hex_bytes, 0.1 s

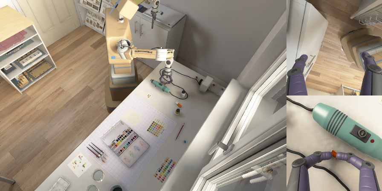R 239 1391 1047, -5 94 -33, -99 -1 13, 8, tips 0 -13 130, 0 12 130. L 139 1215 1708, 0 100 0, -23 0 -97, 126, tips 0 75 146, 0 -74 147. Base. Camera 1406, 2 84 55, 100 -2 0

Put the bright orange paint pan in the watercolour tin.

80F7DA81F800800800FE98008248008007DB801800800800800800800000800800800800800800800800800
